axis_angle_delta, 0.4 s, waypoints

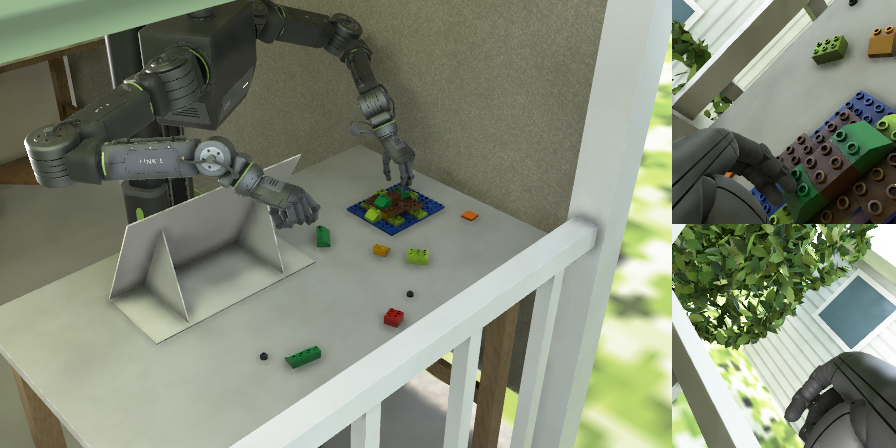R 418 -441 274, 34 0 -94, 94 0 34, 15, tips 14 20 91, 14 59 91, 5 37 62, -8 34 55, -17 33 50. L 485 130 64, 0 0 -100, -84 54 0, 37, tips 13 -14 104, 20 -64 105, 5 -64 105, -8 -34 55, -18 -33 49. Base. Camera 806 -1604 1077, -22 81 -55, 96 27 0

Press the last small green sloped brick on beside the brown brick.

right position: 0.0 0.0 0.0; gripper: 1.5; thumb: 0.0 0.0 0.0; index: 0.0 0.0 0.0; middle: 0.0 0.0 -0.1; ring: 0.0 0.0 -0.1; little: 0.0 0.0 0.0
left position: -0.1 0.0 -1.1; thumb: 0.0 0.1 0.0; index: 0.0 0.0 0.0; ring: 0.0 0.0 0.0; little: 0.0 0.0 0.0
base: 0.0 0.0 0.0
